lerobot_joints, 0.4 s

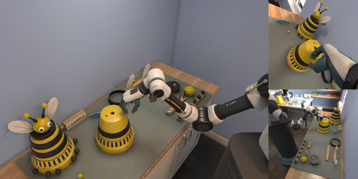R joints 33 14 105 13 -96 1, 557 -303 227, 7 -3 -100, 100 2 7, 17, tips 15 32 124, 24 62 125, 6 65 125, -10 40 61, -21 39 55. Torso joints 443. Base. Camera 523 390 928, 1 -77 -63, -100 -1 -1
{"j1.pos": 32.6, "j2.pos": 14.1, "j3.pos": 105.1, "j4.pos": 13.5, "j5.pos": -96.2, "j6.pos": 1.4, "grip.pos": 17, "thumb_x.pos": 15.2, "thumb_y.pos": 31.8, "thumb_z.pos": 124.1, "index_x.pos": 23.6, "index_y.pos": 61.8, "index_z.pos": 125.5, "middle_x.pos": 6.1, "middle_y.pos": 65.0, "middle_z.pos": 124.9, "ring_x.pos": -9.9, "ring_y.pos": 40.3, "ring_z.pos": 60.8, "little_x.pos": -21.3, "little_y.pos": 38.7, "little_z.pos": 55.2, "t1.pos": 442.8, "forward.pos": 0.0, "left.pos": 0.0, "turn_left.pos": 0.0}

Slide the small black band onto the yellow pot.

{"j1.pos": 34.9, "j2.pos": 14.1, "j3.pos": 105.5, "j4.pos": 13.6, "j5.pos": -98.7, "j6.pos": 1.5, "grip.pos": 15, "thumb_x.pos": 15.2, "thumb_y.pos": 32.0, "thumb_z.pos": 124.0, "index_x.pos": 23.5, "index_y.pos": 60.8, "index_z.pos": 125.4, "middle_x.pos": 6.1, "middle_y.pos": 61.5, "middle_z.pos": 125.0, "ring_x.pos": -10.0, "ring_y.pos": 40.2, "ring_z.pos": 65.4, "little_x.pos": -21.1, "little_y.pos": 39.1, "little_z.pos": 59.3, "t1.pos": 442.8, "forward.pos": 0.0, "left.pos": 0.0, "turn_left.pos": 0.0}
